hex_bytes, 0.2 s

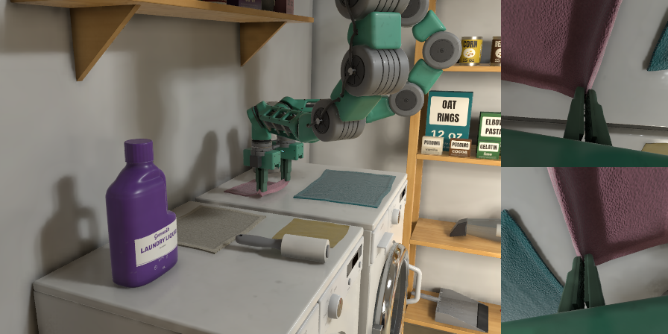R 117 452 1590, 0 100 0, -82 0 58, 4. L 33 453 1470, 0 100 0, 82 0 -57, 5. Base. Camera 471, 0 24 97, 100 1 0

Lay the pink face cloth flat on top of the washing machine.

80180761C800800800FFF7FF804622800800800F0C800800800
